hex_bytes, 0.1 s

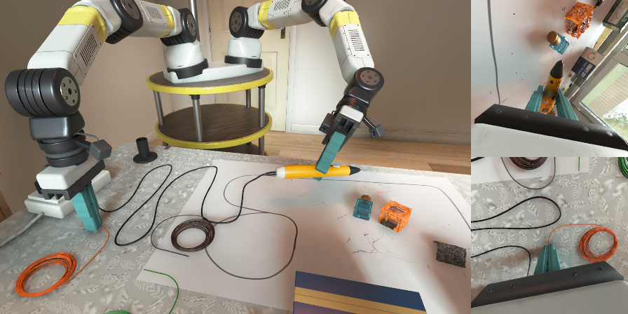R -300 352 418, 0 100 0, -10 0 -99, 1. L 170 299 503, -54 51 -67, 2 -79 -62, 31. Camera 368, -2 46 89, 100 4 0

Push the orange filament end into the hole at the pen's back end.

7FD7DF7247CD80D854FFC800800800800800800FFF
